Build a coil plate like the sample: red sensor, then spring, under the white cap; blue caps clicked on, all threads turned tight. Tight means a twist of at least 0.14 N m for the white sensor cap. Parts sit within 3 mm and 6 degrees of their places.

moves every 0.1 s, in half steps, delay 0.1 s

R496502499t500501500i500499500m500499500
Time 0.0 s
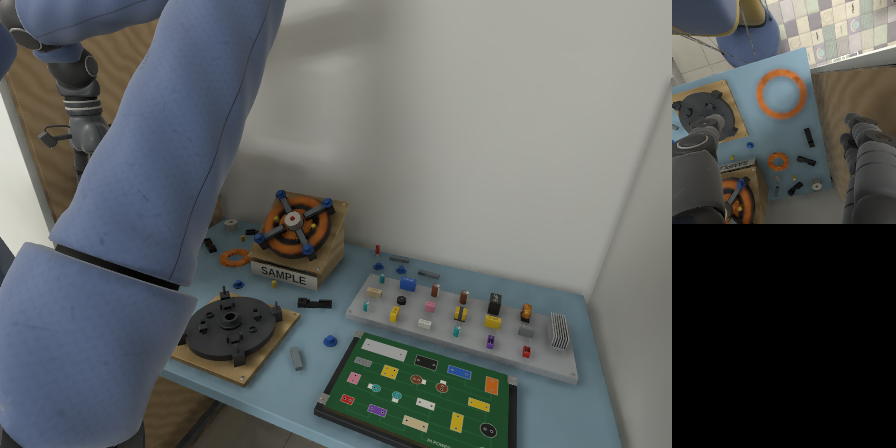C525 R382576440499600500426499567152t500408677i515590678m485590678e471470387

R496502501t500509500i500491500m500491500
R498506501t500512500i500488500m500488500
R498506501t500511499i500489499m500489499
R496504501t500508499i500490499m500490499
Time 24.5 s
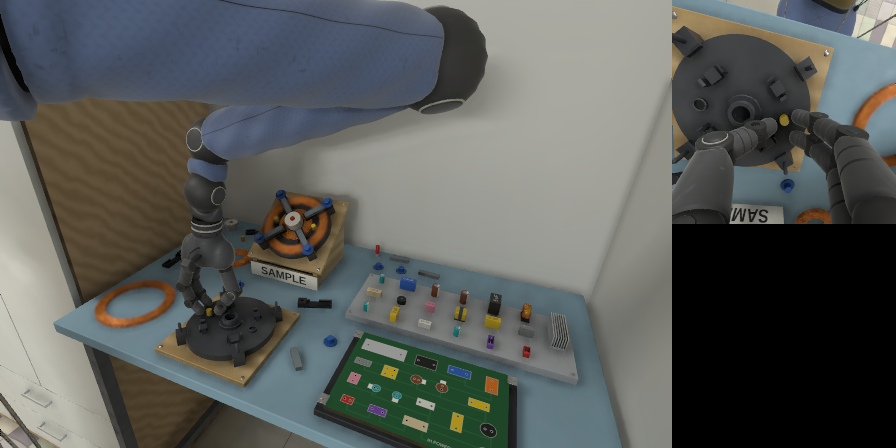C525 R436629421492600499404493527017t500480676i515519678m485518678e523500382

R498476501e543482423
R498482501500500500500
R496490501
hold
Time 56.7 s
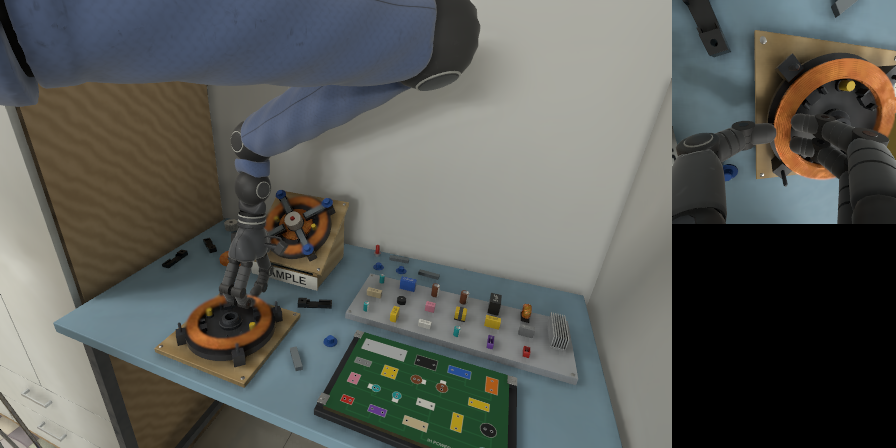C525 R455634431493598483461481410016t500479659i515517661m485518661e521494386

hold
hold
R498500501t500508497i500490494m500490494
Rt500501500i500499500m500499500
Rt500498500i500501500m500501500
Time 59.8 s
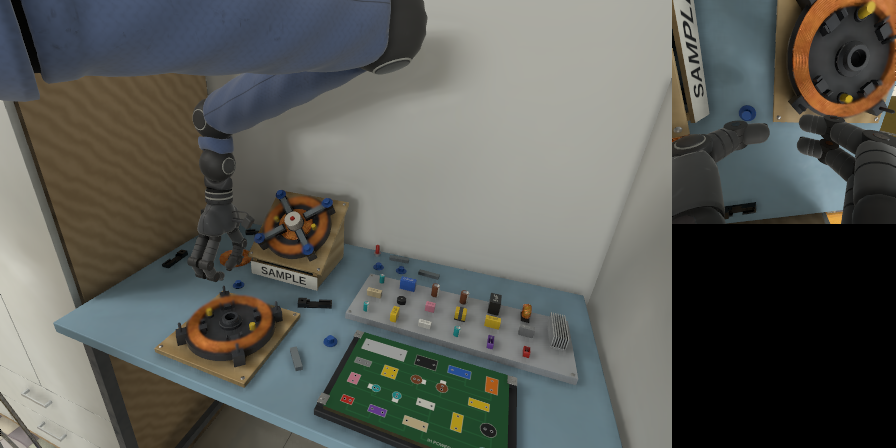C525 R434626448496599489461488409033t500471658i515527660m485527660e508491402

R467518590510500497500e497506505
R484520598510500497500e503508497
R499522598510500497500e510510491
R505524592510500497500
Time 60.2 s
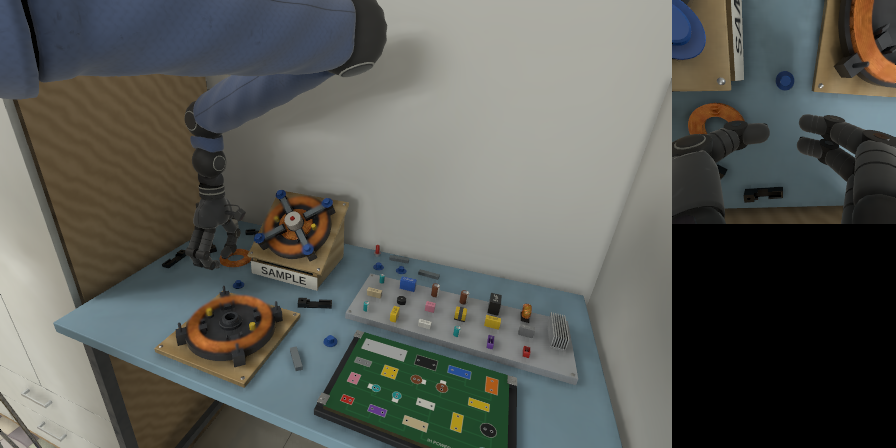C525 R428630467498600495461494408033t500471658i515527660m485527660e497494414

R505526582508500498500
R498528559506498498500
R496524537505500496500
R497518518
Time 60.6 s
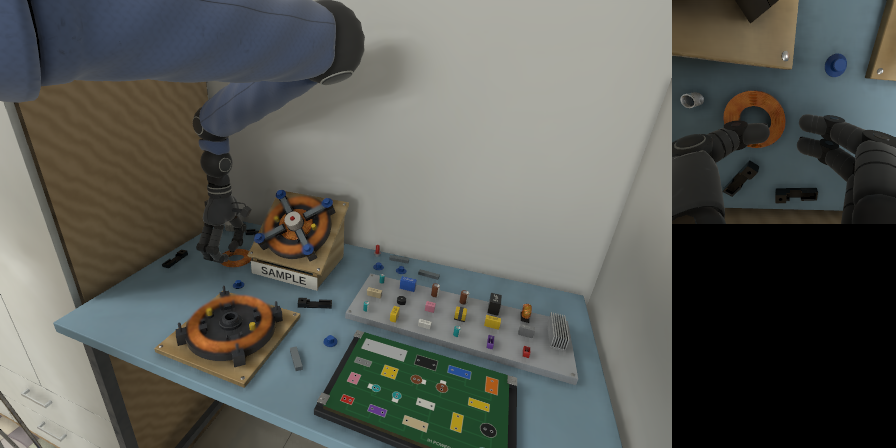C525 R429635483499600498462498408033t500471658i515527660m485527660e489498420

R499514504
hold
hold
hold
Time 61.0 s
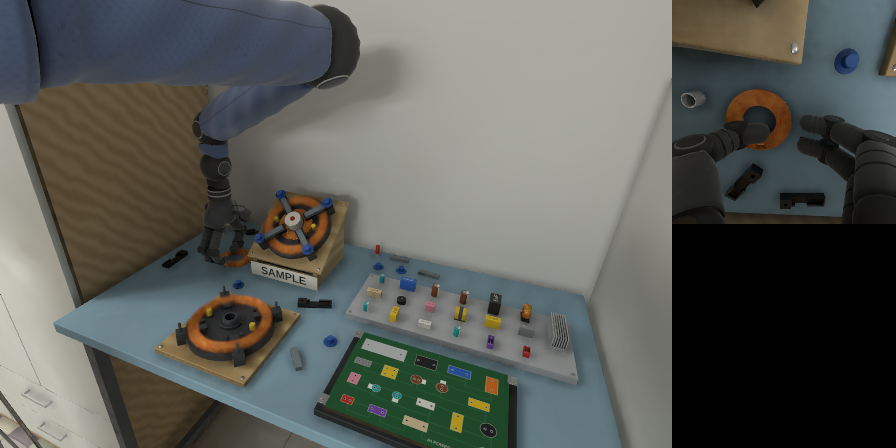C525 R429637484500600500461500408033t500471658i515527660m485527660e488500422

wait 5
R500504500
hold
hold
hold
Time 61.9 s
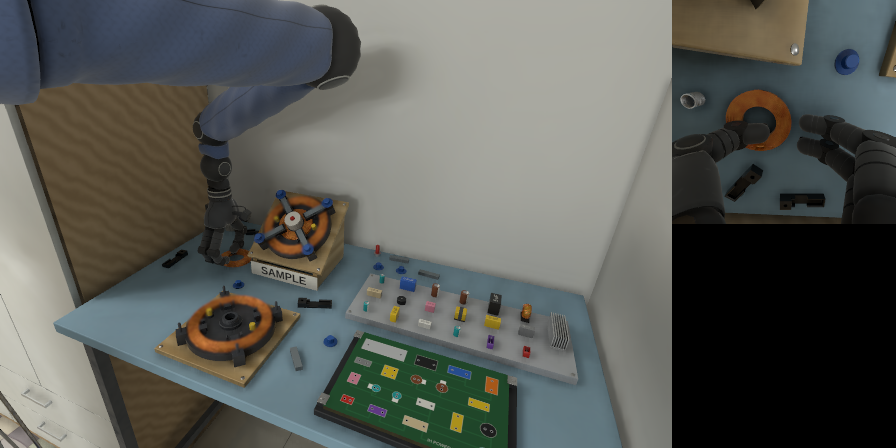C525 R429637484500600500461500408033t500471658i515527660m485527660e488500421

R498512501
R498522501
R498528501
R499526502
R498520501500498500500
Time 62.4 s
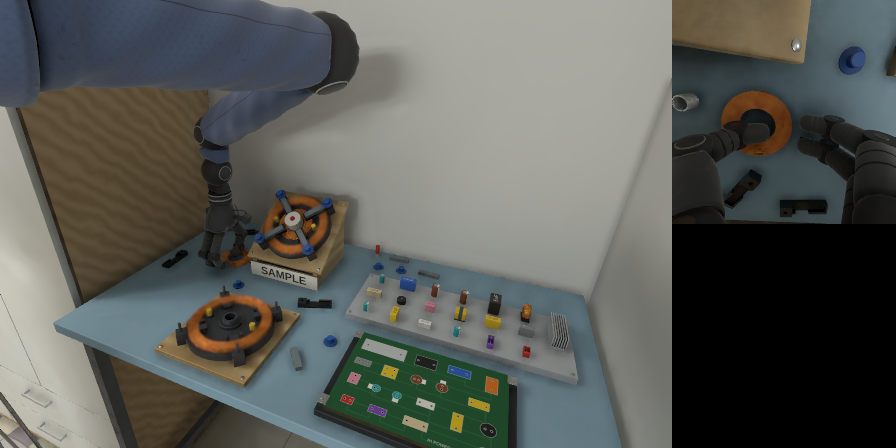C525 R429641484500600500461500408033t500471658i515527660m485527660e487502422

R500514500
hold
hold
hold
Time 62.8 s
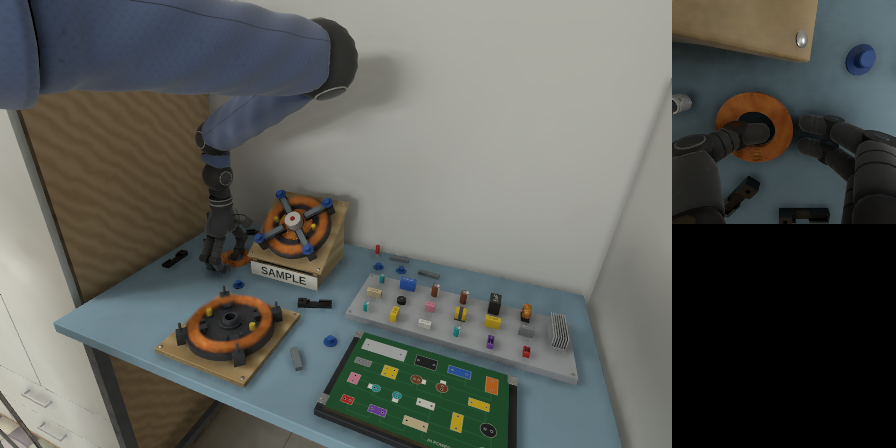C525 R429643484500600500462500408033t500471658i515527660m485527660e487504422

Rt500506500i500495500m500495500
hold
hold
Rt500503500i500495500m500496500
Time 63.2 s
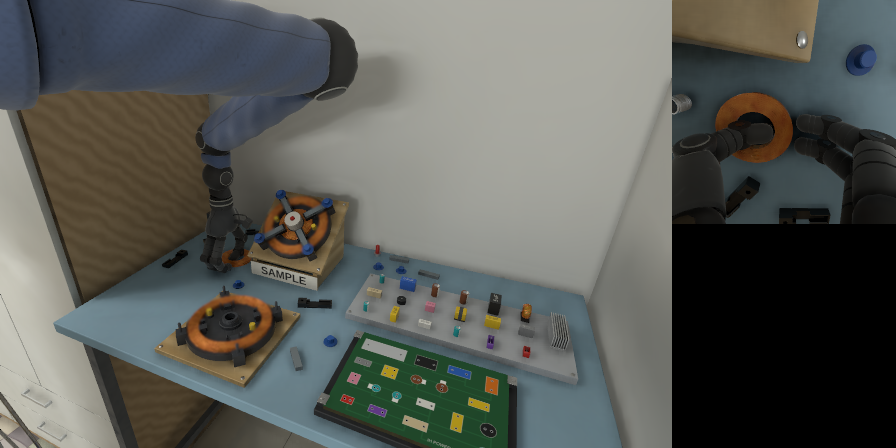C525 R429643484500600500462500408024t500476658i515523660m485523660e487504422

Rm500496501
Rt500502501i500496501m500496501
Rt500503500i500496500m500496500
Rt500503500i500495500m500495500
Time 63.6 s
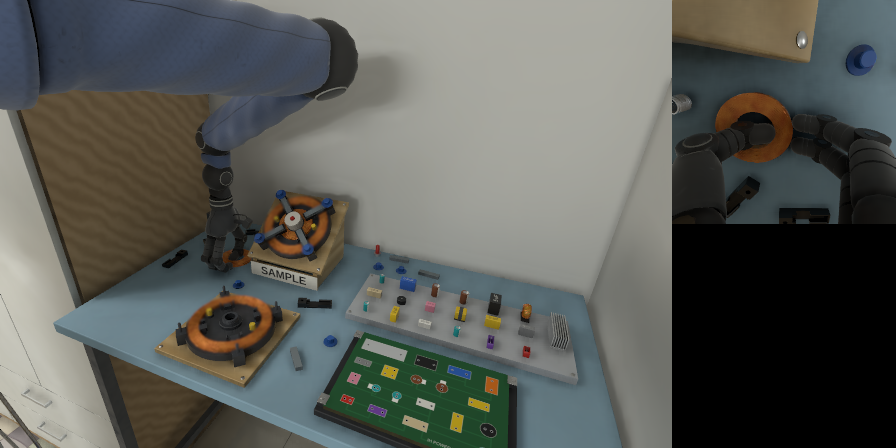C525 R429643484500600500462500408018t500479658i515518660m485519660e487504422

Rt500498500i500499500m500495500
Rt500499500m500501500
Rt500503498i500497498m500499498
Rt500508497i500495498m500497498
Rt500510496i500493497m500494497
Rt500508496
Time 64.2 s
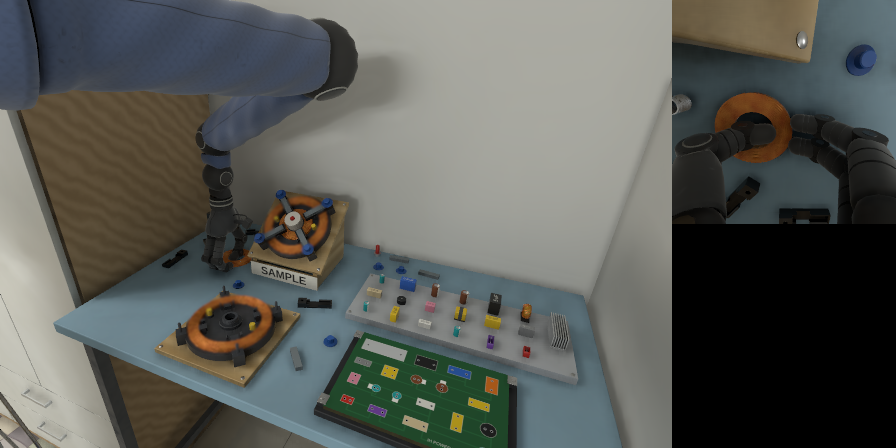C525 R429643484500600500462500408014t500480658i515516660m485516659e487504422

R498500501t500509496i500492497m500493497
R498496501
R498488501
R498482501
R498478501
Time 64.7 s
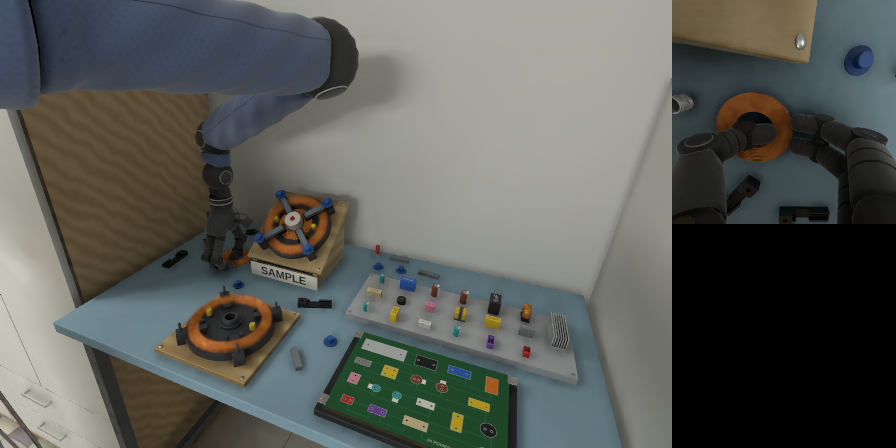C525 R429642484500600500462500408014t500480659i515516660m485516659e487503421

R498476501
R498480501
R498486501
R498492501e546486464
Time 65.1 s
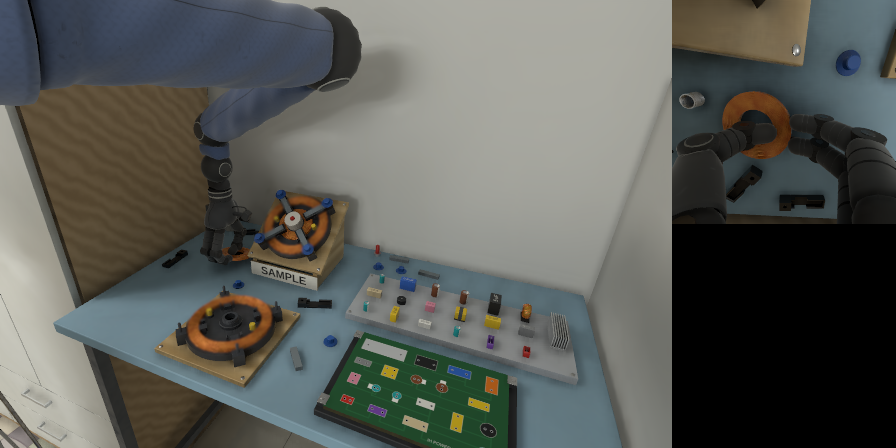C525 R429637484500600500462500408014t500480659i515516660m485516659e488500421

Re547488462
hold
R499502502
hold
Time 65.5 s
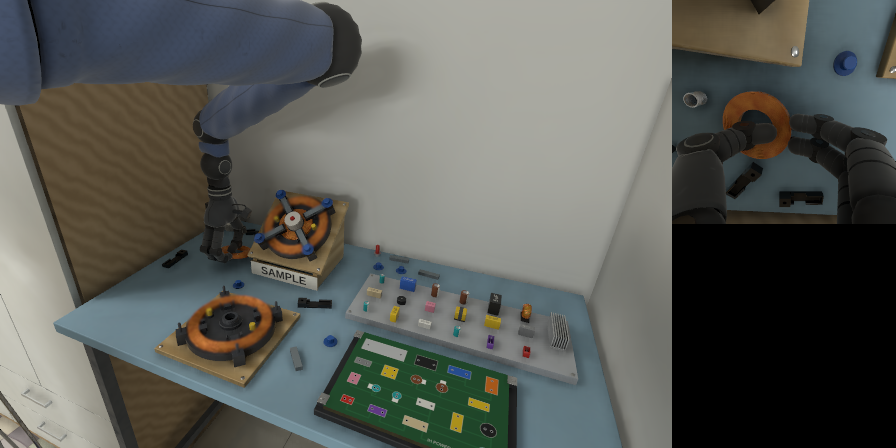C525 R429636484500600500462500408013t500480659i515516660m485516659e488499421

R498494501
R498482501
R499472488
R496464466
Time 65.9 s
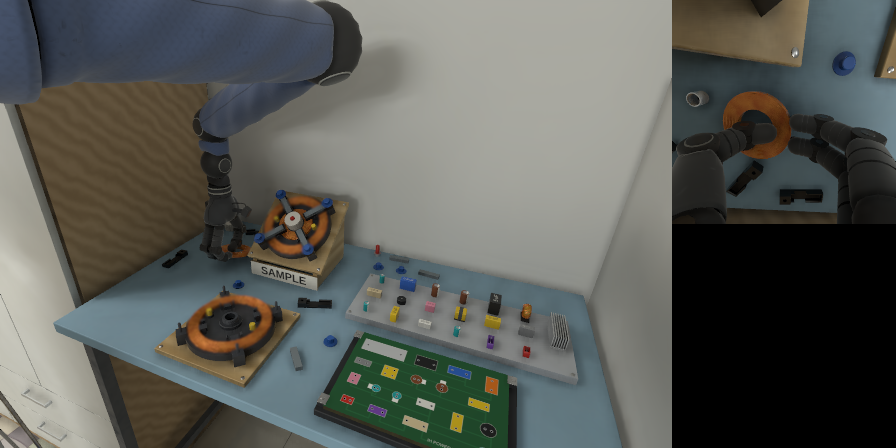C525 R429634484500600500462500408013t500480659i515515660m485516659e488498421

R493462440
R485468417e583470427
R479474404
R477478403498500499500
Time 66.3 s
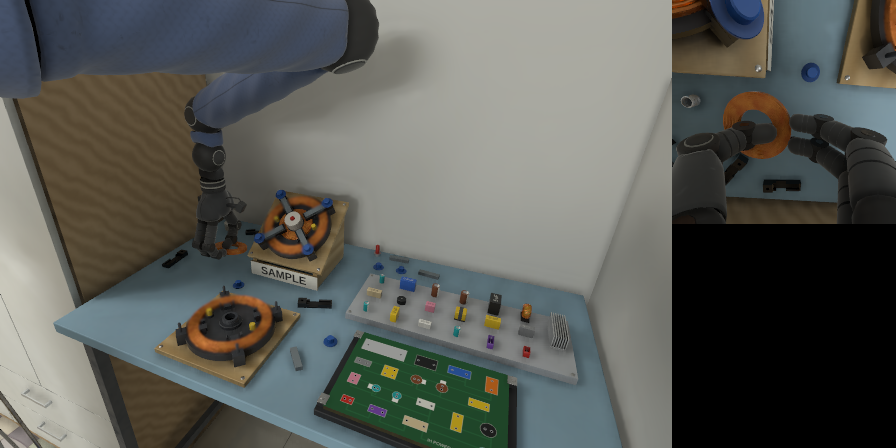C525 R428626472500600500462500408013t500480659i515515660m485516659e495492416

R480484402496500499500
R490486399t500510493i500494497m500494498
R502488398e587488405
R515490398496502499500e591484397
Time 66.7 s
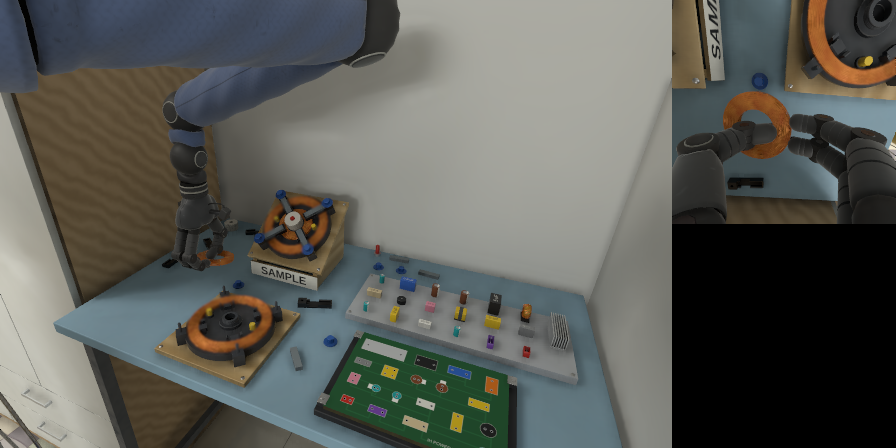C525 R425622450501600500462500408013t500480659i515515660m485516659e502490410

R529492404e596486385
R541494409e601490372
R550500411e603494358
R555502414496500499500
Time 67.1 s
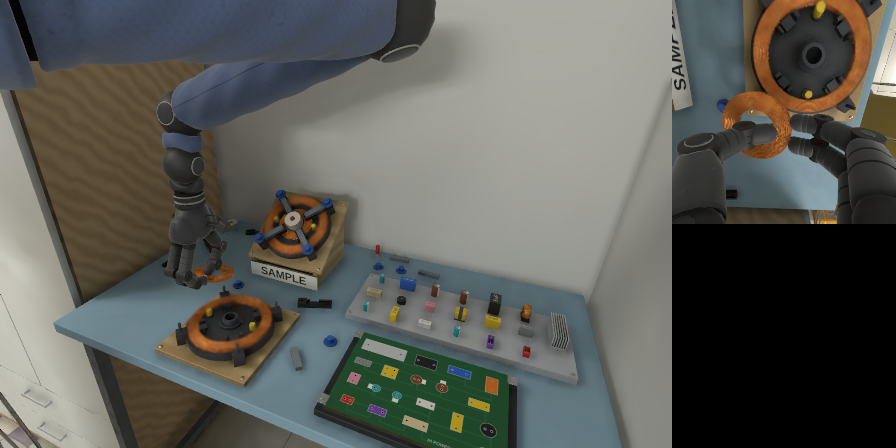C525 R431620429501600499461499408013t500480659i515516660m485516660e512487398

R554504418
R547514424
R533520441
R515526465
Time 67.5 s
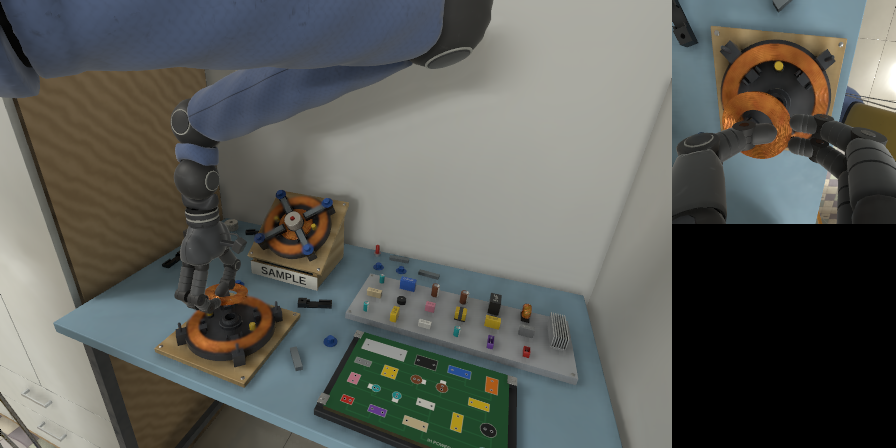C525 R443621411501600497461498408013t500480659i515516660m485516660e523488381

R502528485e546520412
R498522499498500499500e539512425
R497512503
hold
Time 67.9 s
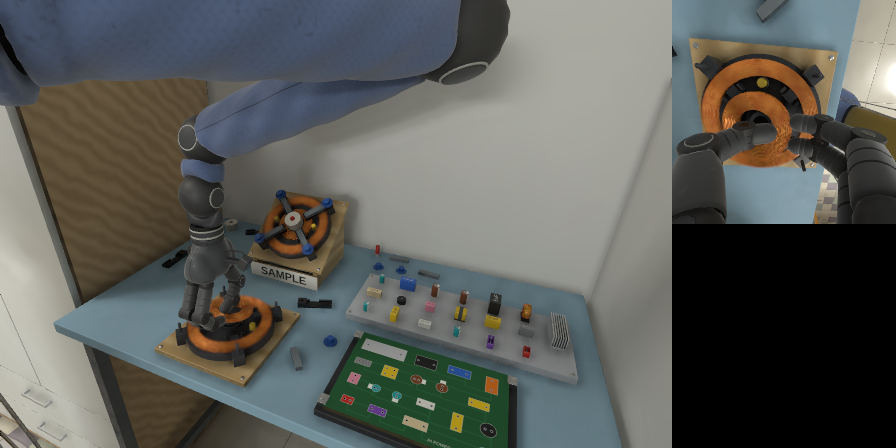C525 R445627406501600497461497408013t500480659i515516660m485516660e525491378

hold
hold
hold
hold
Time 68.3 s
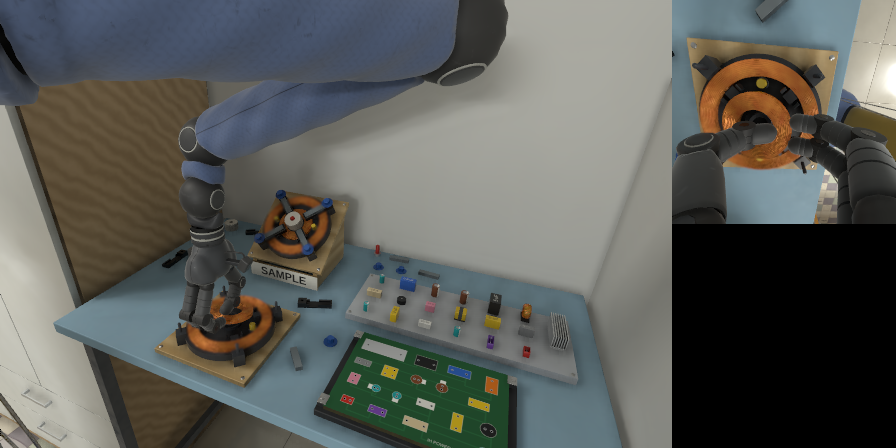C525 R445627406501600496461497408013t500480659i515516660m485516660e525492378

hold
R495500504
hold
hold
hold
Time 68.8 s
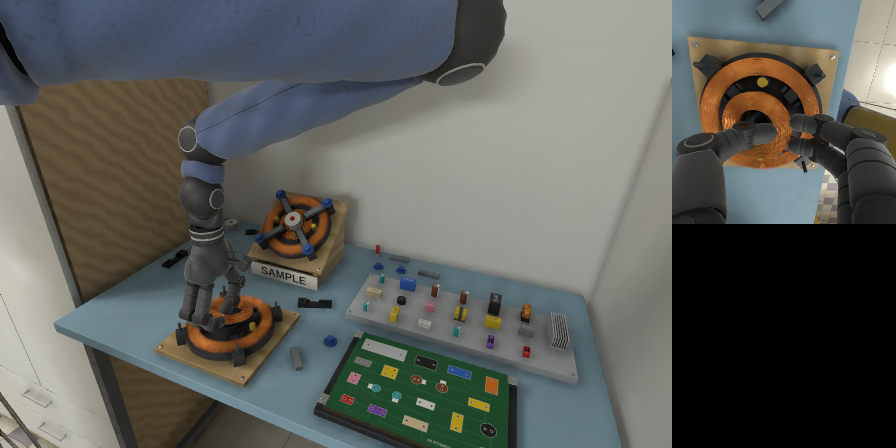C525 R445627406501600496461497408013t500480659i515516660m485516660e525492379

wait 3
R496502501501500502500
R496506501499500504500
R498510501
R498512501
R496512501
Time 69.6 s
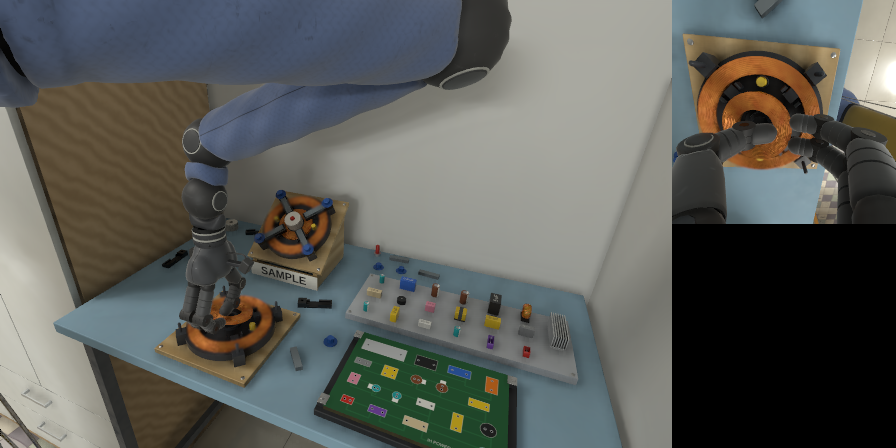C525 R445628406499600496461496408013t500480659i515516660m485516660e526493377

R496510501
R496510499
hold
R496504499
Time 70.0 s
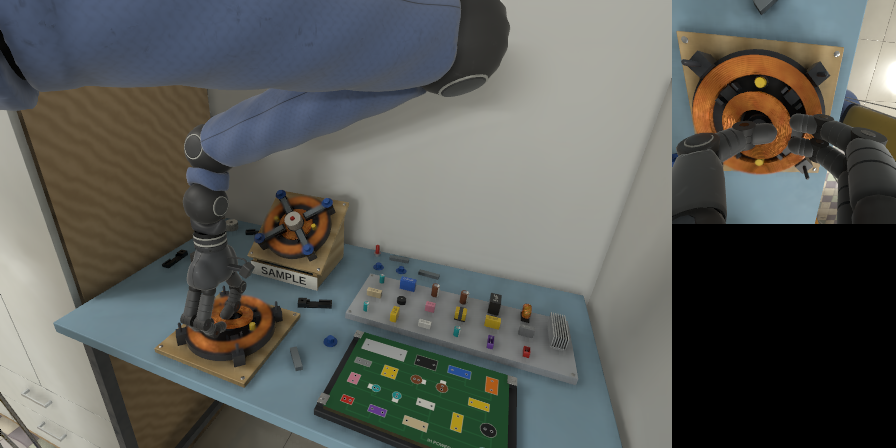C525 R445631406499600496461496408013t500480659i515516660m485516660e526495377

hold
hold
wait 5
Rt500507496i500496499m500497499
Rt500502499i500499500m500499500
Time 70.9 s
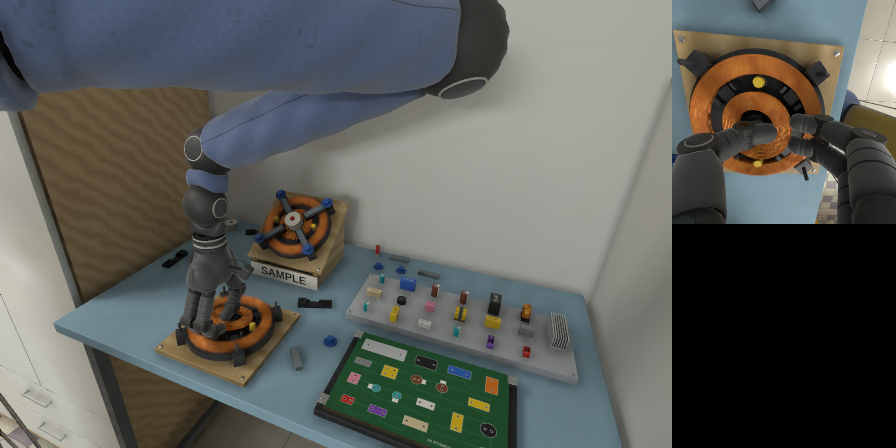C525 R445631406499600496461496408013t500480659i515516660m485516660e526495377

Rt500499500i500501500m500501500
Rt500497500i500503500m500503500
Rt500496500i500504500m500504500
Rt500495500i500506500m500506500
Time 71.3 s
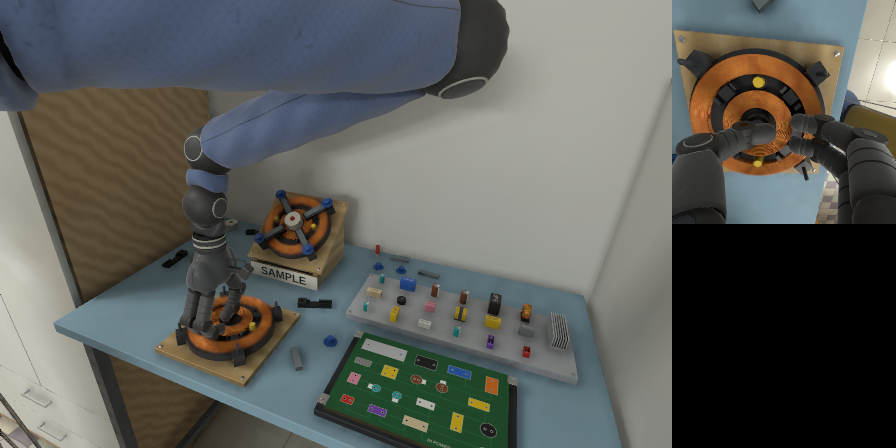C525 R445631406499600496461496408017t500479659i515517660m485518660e526495377

Rt500497500
Rt500499500
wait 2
R498500499
R498492499
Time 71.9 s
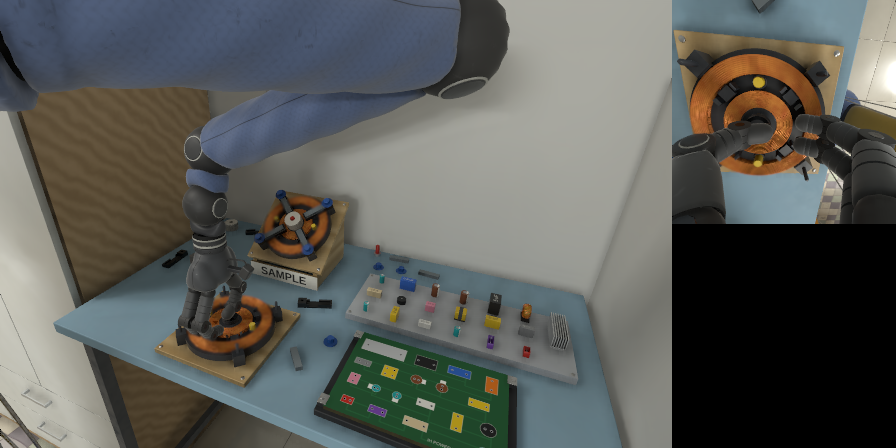C525 R445631406499600496461496408025t500475659i515522660m485523660e526495377

R496484501
R497476503
R496476501
R496482501
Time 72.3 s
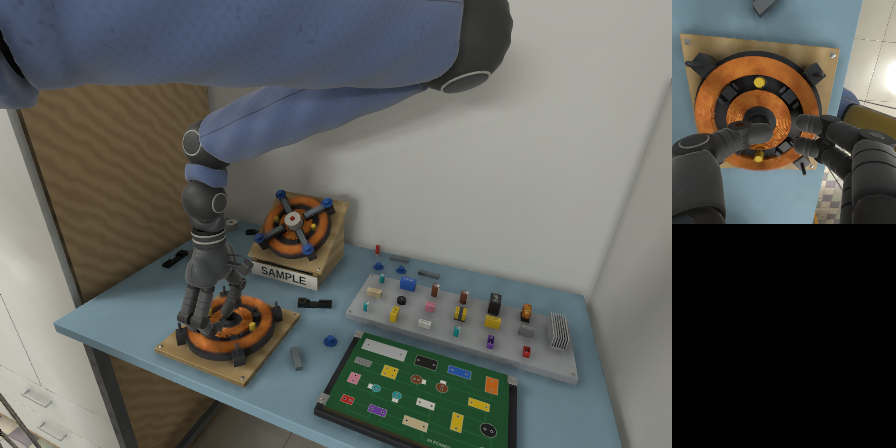C525 R445628405499600496461496408025t500475659i515523660m485523660e526493376

R496488501
hold
hold
hold
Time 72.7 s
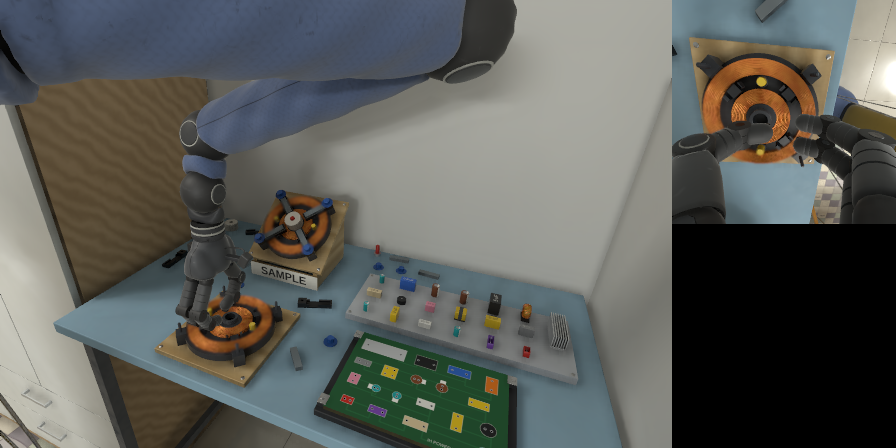C525 R445624405499600496461496408025t500475659i515523660m485523660e526491376

R496496501500500500500
R496492501502500499500
R496494501506500498500e543496409
R496498501506500498500e543500409
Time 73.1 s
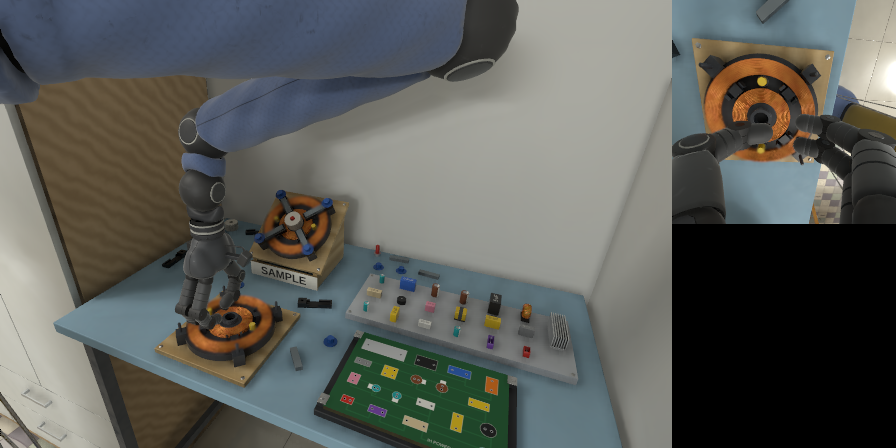C525 R445623405499600497461497408025t500475659i515523660m485523660e526490376

R498502501504500499500e543502409
hold
hold
hold
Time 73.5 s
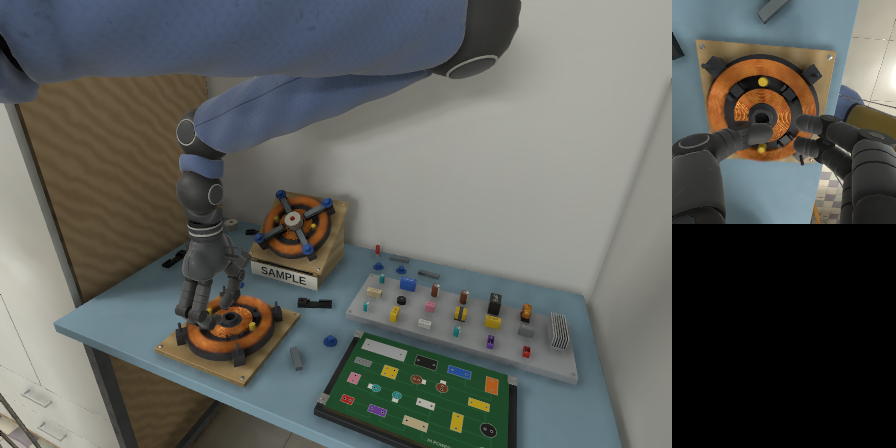C525 R445623405500600500461500408025t500475659i515523660m485523660e527489375

Ri500501500
Rt500493507i500508507m500508507
R496500501t500473518i500529518m500529518
Rt500451520i500552519m500552519
Rt500448511i500557509m500557509
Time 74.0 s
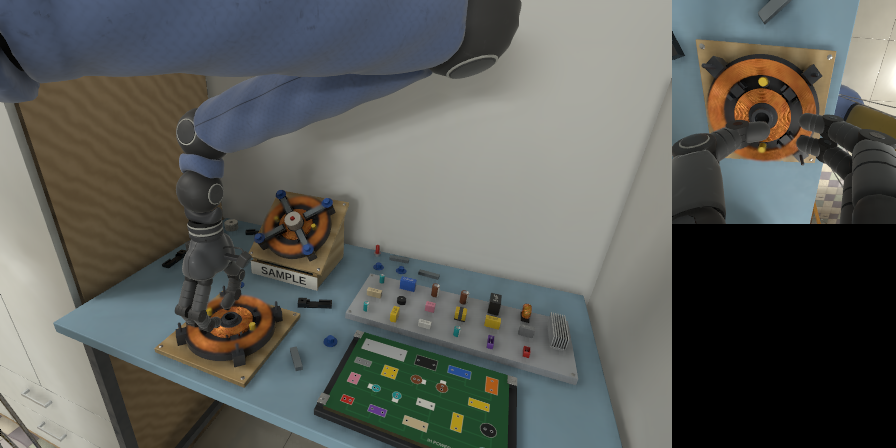C525 R445623405500600500461500408044t500466667i515532669m485532669e527489375

Rt500464501
Rt500478496i500519497m500519497
hold
hold
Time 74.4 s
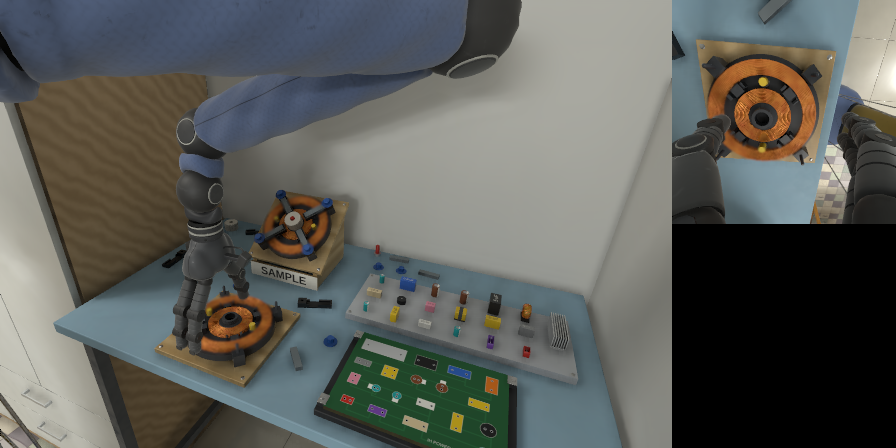C525 R445623405500600500461500408152t500414678i515588679m485588678e527489375

R496498501t500504500i500496500m500495500
R499492502t500512500i500488500m500487500
R507490509500504500500t500512500i500489500m500488500
R518488513500508500500t500510499i500490499m500489499
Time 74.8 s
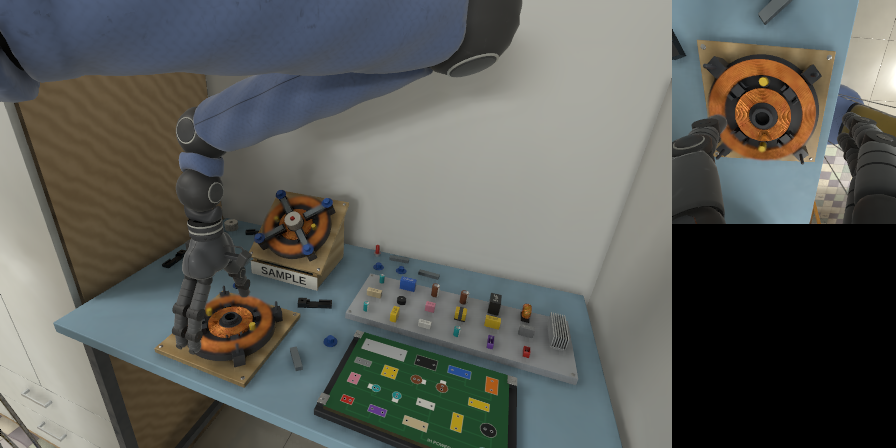C525 R445622406500600500461500408148t500414677i515585679m485584678e527489375

R536490517499512502500t500507500i500490500m500489500
R551492519499516504500t500506500i500489500m500488500
R563494517501518504500t500506500i500488500m500487500
R569494516501518502500t500506500i500489500m500488500
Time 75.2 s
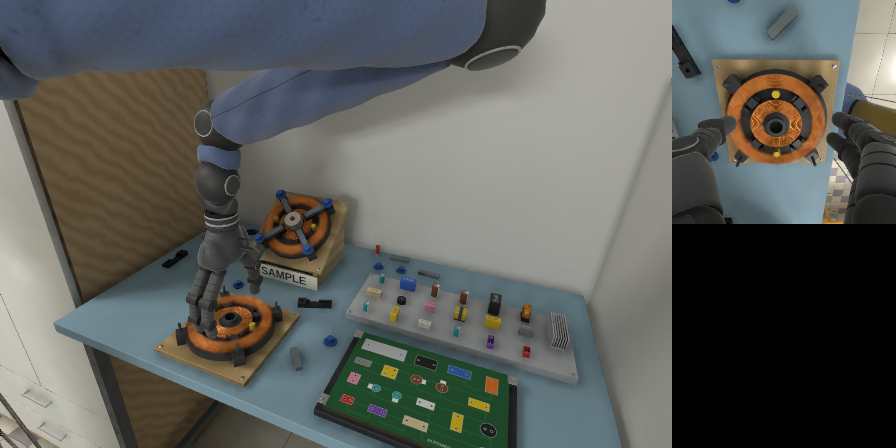C525 R453620409498600500453499412122t500426677i515571678m485569678e531486367

R568496514501518502500t500507500i500489500m500488500e546492356
R568496512501518502500t500508500i500488500m500488500e543494357
R571496509501516502500t500509500i500489500m500488500
R571498507501516502500t500509500i500488500m500488500
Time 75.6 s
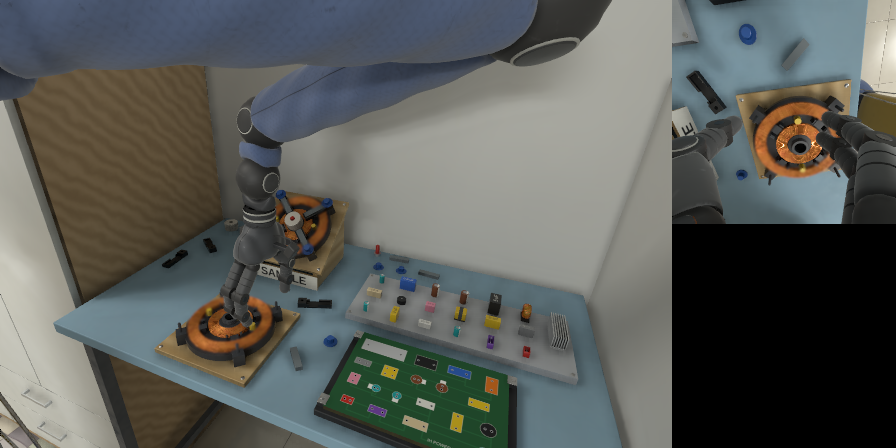C525 R469619412496600501442498419099t500434677i515557678m485554678e536484352

R571500507501518504500t500509500i500488500m500488500
R571498509501518504500t500509500i500488500m500488500
R572498511501518502500t500509500i500488500m500488500
R570498511501518502500t500511500i500488500m500488500e516508394
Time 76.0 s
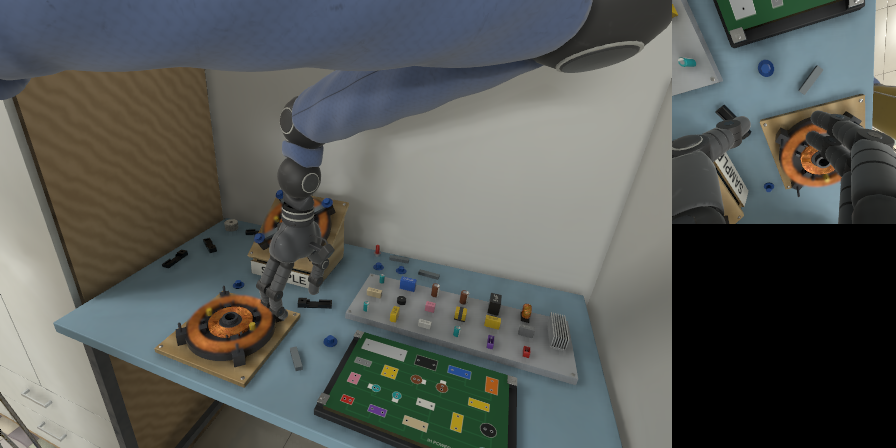C525 R485618413493600502432497427074t500445677i515543678m485540678e540484338

R568500514501518502500t500511500i500488500m500488500e513508405
R568500518501518502500t500512500i500487500m500490500e512510411
R569498522502520501500t500512500i500494500m500495500e510510418
R566500527502520501500t500513500i500494500m500497500
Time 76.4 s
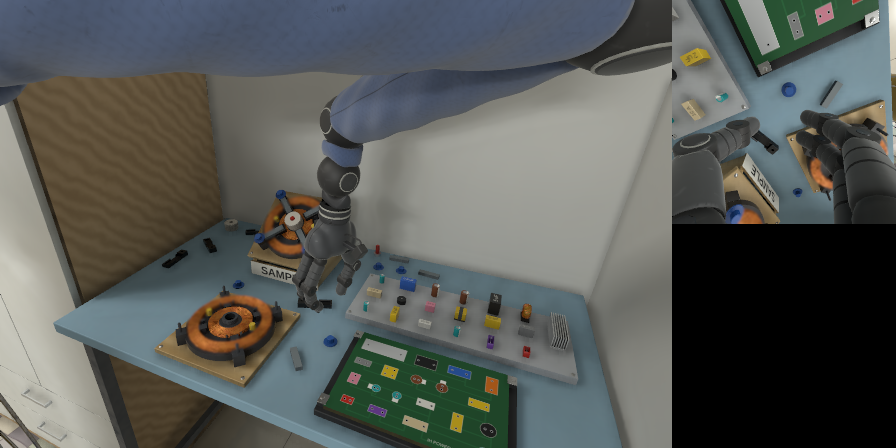C525 R501618416491600504423496437047t500458677i515529678m485526678e541483330

R563500532503520503500t500513500m500498500
R559500539503522503500t500503499i500496499m500496499
R553500547502522501500t500511496i500489497m500490497
R547502555502522501500t500504499i500498499m500499500e503514482
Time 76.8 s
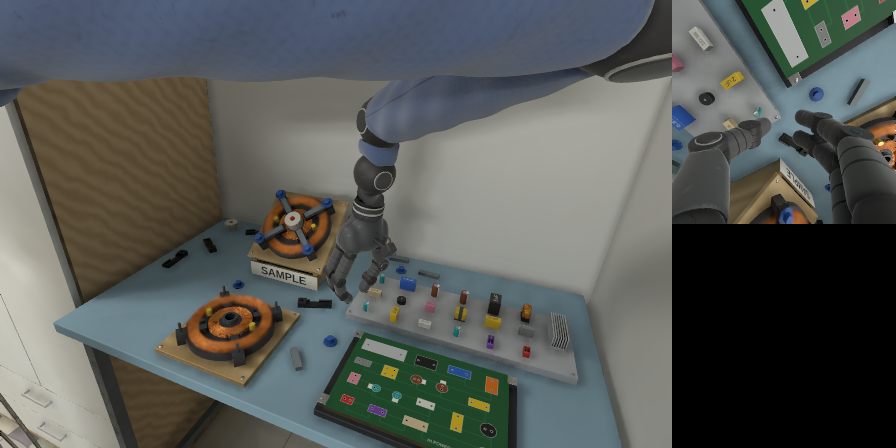C525 R516618422489599507414494450029t500472677i515523678m485522678e541484327

R540502559502522501500t500511497i500494498m500495498e501514496
R533502565502522501500t500499502i500505502m500505502
R523502568502522501500
R518504570504520501500
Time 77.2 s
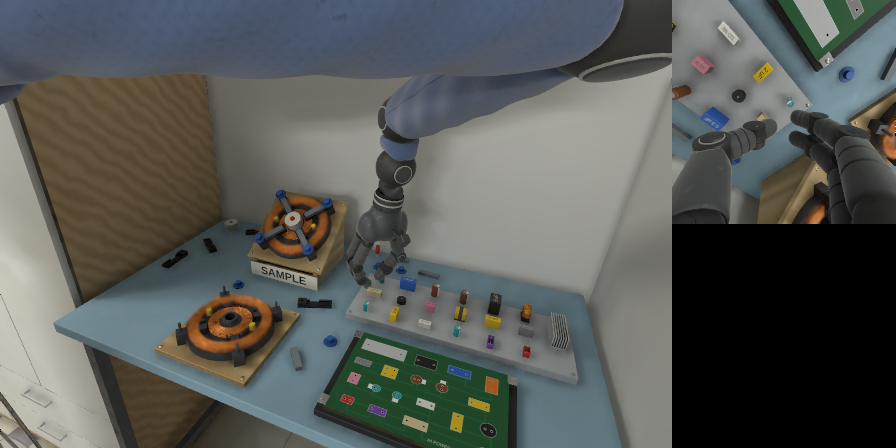C525 R526618435489599510407493464016t500480674i515518677m485518676e541485334

R512502573504520501500i500502500
R511502574504520501500m500501500e498522515
R507502575504518501500e495518520
R502504574502518501500
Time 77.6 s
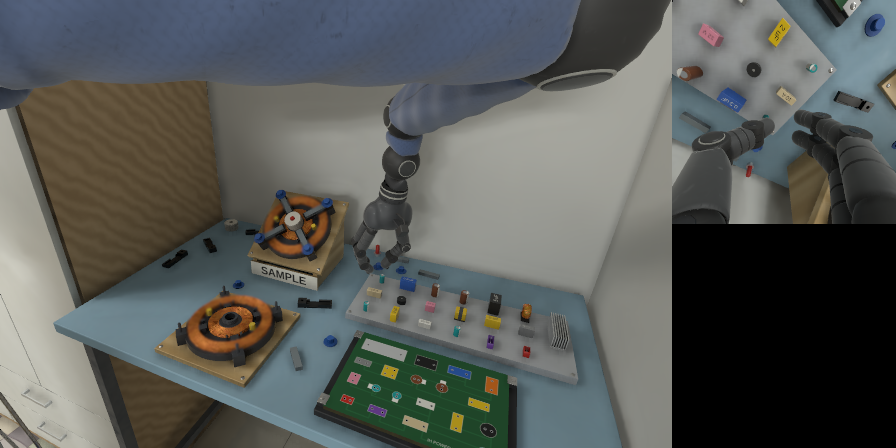C525 R530618451489598514403492479024t500476677i515522678m485522678e538488344

R500504575502518501500
R500504575504518501500
R498506573504516501500
R498504573504516501500
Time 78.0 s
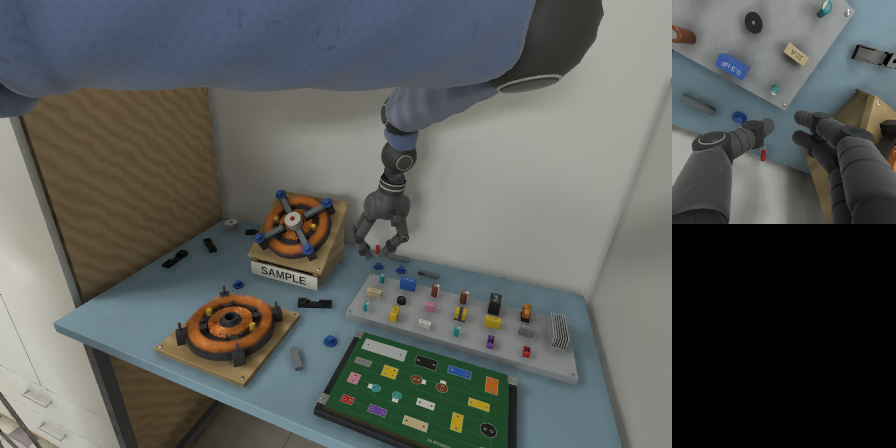C525 R531619467489598517401491492024t500476677i515522678m485522678e535491356

R498506575504518501500
R500508575504518499500e487526529
R502508574504518499500
R504508572504518499500
